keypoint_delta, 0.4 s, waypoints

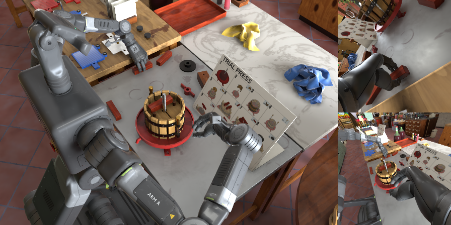R 89 884 636, -66 74 11, 16 0 99, 13, tips 15 33 124, 24 61 125, 6 61 126, -10 40 66, -21 39 60. L -161 1156 1242, 14 98 10, -57 0 82, 23, tips 15 -27 124, 24 -65 125, 6 -65 125, -10 -40 62, -21 -40 55. Base. Camera 1185, 0 78 63, 100 0 0

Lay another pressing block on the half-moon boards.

R500500500501500504499500496t500500500i500500500m500499500r500500500l500500500 L499478500509500487493500511t502486496i499508498m500506498r500500497l500500498 B500500500
